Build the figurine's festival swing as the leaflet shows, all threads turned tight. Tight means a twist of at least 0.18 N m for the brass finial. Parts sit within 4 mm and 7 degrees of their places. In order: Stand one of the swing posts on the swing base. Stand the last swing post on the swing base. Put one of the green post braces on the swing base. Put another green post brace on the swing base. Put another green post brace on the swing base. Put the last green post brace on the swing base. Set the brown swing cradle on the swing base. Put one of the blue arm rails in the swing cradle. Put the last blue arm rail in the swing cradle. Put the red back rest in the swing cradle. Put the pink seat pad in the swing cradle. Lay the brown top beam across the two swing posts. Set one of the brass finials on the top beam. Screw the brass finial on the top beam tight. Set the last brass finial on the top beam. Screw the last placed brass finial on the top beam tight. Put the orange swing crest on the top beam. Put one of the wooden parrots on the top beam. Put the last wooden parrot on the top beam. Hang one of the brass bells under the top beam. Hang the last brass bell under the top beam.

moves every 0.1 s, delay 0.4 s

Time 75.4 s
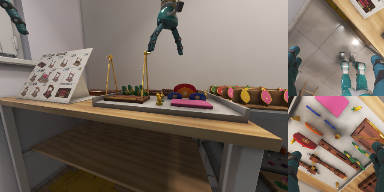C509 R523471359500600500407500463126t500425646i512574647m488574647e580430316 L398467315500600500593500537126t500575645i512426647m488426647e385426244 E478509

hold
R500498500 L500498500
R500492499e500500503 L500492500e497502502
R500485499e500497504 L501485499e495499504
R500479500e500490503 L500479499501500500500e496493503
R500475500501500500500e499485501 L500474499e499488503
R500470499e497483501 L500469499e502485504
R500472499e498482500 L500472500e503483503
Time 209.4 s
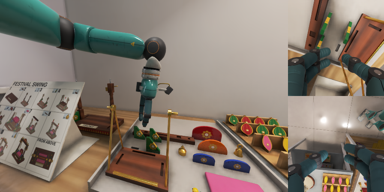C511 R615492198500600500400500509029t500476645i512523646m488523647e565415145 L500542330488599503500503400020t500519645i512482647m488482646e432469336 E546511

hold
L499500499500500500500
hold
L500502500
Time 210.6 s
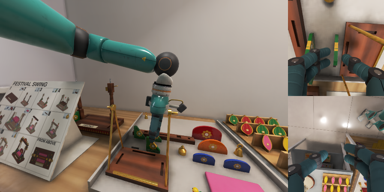C511 R615492198500600500400500509029t500476645i512523646m488523647e565414145 L506553326487599503475500403020t500519645i512482647m488482646e443475338 E546511

hold
hold
L500500500t500496500i500504500m500504500
Li500505500
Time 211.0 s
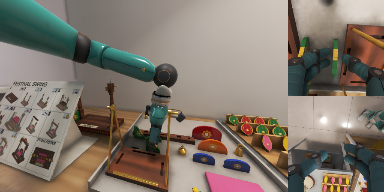C511 R615491198500600500400500509029t500476645i512523646m488523647e565415145 L506560325487599503475500403020t500519645i512482647m488482646e444479338 E546511

Lt500496500i500505500m500505500
L500499500t500496500i500505500m500505500
Lt500496500i500505500m500505500
Lt500496500i500505500m500505500
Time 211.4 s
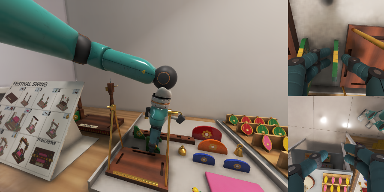C511 R615492198500600500400500509029t500476645i512523646m488523647e565414145 L506561325487599504475500403017t500517645i512484647m488483646e444480338 E546511

Lt500496500i500505500m500505500
Lt500499500i500501500m500501500
Lt500492496i500507497m500506497
Lt500484492i500512494m500512494
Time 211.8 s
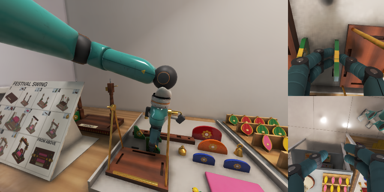C511 R615492198500600500400500509029t500476645i512523646m488523647e565415145 L506561325487599504475500403007t500513645i512489647m488489647e444480338 E546511

Lt500479489i500516492m500516492
Lt500481490m500515493
Lt500481490i500516492m500516493
hold
hold
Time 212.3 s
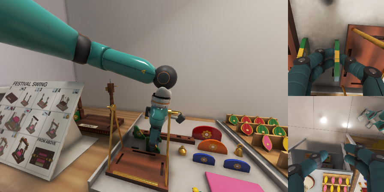C511 R615492198500600500400500509029t500476645i512523646m488523647e565414145 L506561325487599504475500403003t500511645i512491647m488491646e444480338 E546511

hold
L500493500
L499485500500499500500
L497478502501490499500
L494476504503479498500
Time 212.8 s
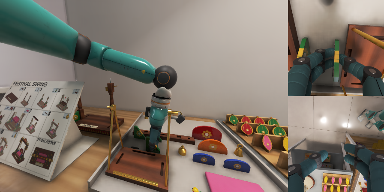C511 R615492198500600500400500509029t500476645i512523646m488523647e565414145 L506561325487599504475500403002t500511645i512491646m488491646e444480338 E546511

L491474507505468497500
L489472509506460496500
L487470510506456496500
L487470510506455496500e480480496
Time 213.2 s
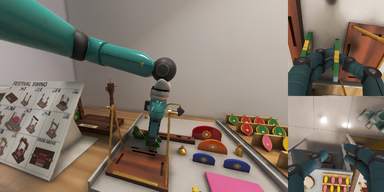C511 R615492198500600500400500509029t500476645i512523646m488523647e565414145 L505554326488599503485502401002t500511645i512491646m488491646e442477338 E546511

L488470510506455496500e482480495
L488470509506455495500
L488470509506455495500
L487471510505455495500
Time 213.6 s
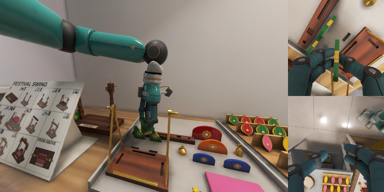C511 R615492198500600500400500509029t500476645i512523646m488523647e565414145 L500542330491599506542509410002t500511645i512491646m488491646e434471337 E546511

L488470510504456494500
L488471509504456494500
L488472509504455494500
L488473510504455493500
